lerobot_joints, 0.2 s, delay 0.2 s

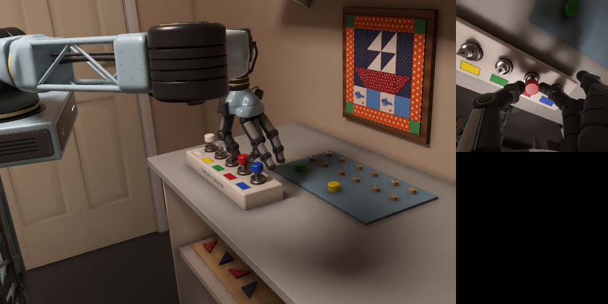R joints 48 88 85 124 -91 84 126, 582 87 98, 0 0 -100, 64 -77 0, 23, tips 0 -24 176, 30 94 176, 0 22 178, -30 108 170. Torso joints 566. Base. Camera 351 -1066 541, 15 93 -35, 98 -19 -8
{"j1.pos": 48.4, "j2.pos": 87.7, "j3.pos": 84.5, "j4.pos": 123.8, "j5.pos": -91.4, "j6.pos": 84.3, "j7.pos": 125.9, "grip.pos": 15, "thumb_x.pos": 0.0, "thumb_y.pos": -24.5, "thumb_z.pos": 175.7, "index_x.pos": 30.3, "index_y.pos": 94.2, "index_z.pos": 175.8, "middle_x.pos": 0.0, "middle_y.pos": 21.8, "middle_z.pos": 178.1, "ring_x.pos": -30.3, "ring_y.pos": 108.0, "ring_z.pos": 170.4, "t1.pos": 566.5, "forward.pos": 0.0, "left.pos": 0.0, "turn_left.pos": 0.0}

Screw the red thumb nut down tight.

{"j1.pos": 48.4, "j2.pos": 87.6, "j3.pos": 85.0, "j4.pos": 123.8, "j5.pos": -91.0, "j6.pos": 84.7, "j7.pos": 144.6, "grip.pos": 5, "thumb_x.pos": 0.0, "thumb_y.pos": -5.2, "thumb_z.pos": 168.3, "index_x.pos": 30.3, "index_y.pos": 94.2, "index_z.pos": 175.8, "middle_x.pos": 0.0, "middle_y.pos": -6.2, "middle_z.pos": 165.3, "ring_x.pos": -30.3, "ring_y.pos": 108.1, "ring_z.pos": 170.3, "t1.pos": 562.6, "forward.pos": 0.0, "left.pos": 0.0, "turn_left.pos": 0.0}
